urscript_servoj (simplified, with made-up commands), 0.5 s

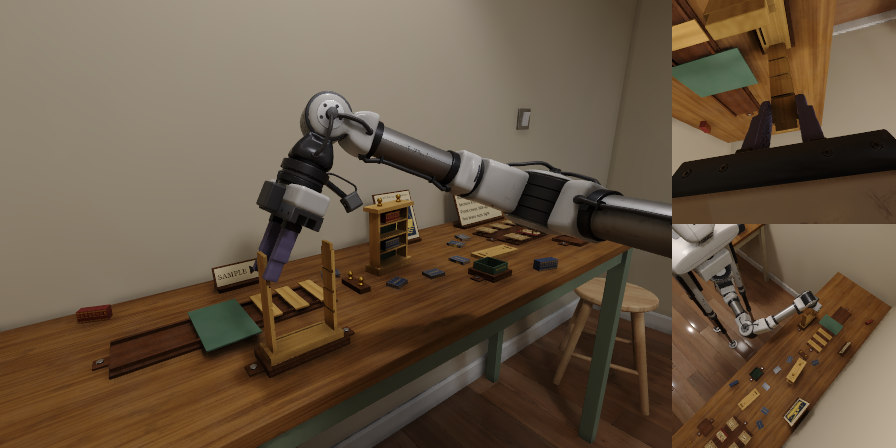R joints 25 88 -68 93 -81 86 160, 743 277 971, 1 47 -88, -100 1 0, 29. Torso joints 553. Base. Camera 324 429 1142, 82 -52 -25, -55 -84 -4
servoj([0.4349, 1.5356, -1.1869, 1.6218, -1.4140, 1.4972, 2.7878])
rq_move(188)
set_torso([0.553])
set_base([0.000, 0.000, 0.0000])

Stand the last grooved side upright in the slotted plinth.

servoj([0.4357, 1.5335, -1.1892, 1.6231, -1.4158, 1.4953, 2.7872])
rq_move(160)
